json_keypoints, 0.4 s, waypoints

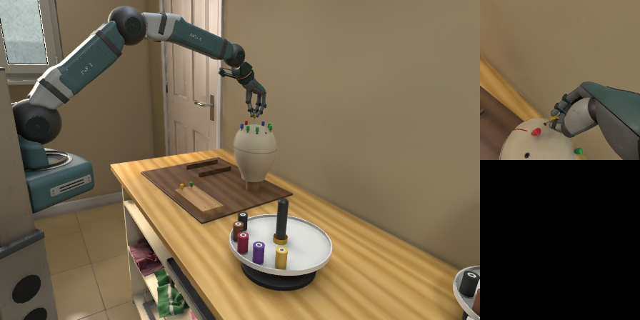R 695 -313 1093, 0 0 -100, 89 -46 0, 3, tips 15 36 124, 24 55 125, 6 54 125. Camera -417 -800 1308, 85 42 -32, 45 -89 3
{"arm": {"points": [695.8, -313.2, 1212.5, 685.1, -307.8, 1092.6, 705.5, -318.4, 1092.5], "thumb": [14.9, 36.2, 124.0], "index": [23.7, 54.5, 124.9], "middle": [6.2, 53.9, 125.5]}}

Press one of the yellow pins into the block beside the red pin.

{"arm": {"points": [695.9, -313.2, 1206.4, 686.5, -308.5, 1086.5, 704.2, -317.7, 1086.4], "thumb": [15.3, 45.2, 121.1], "index": [22.6, 49.9, 123.2], "middle": [5.5, 48.3, 122.7]}}
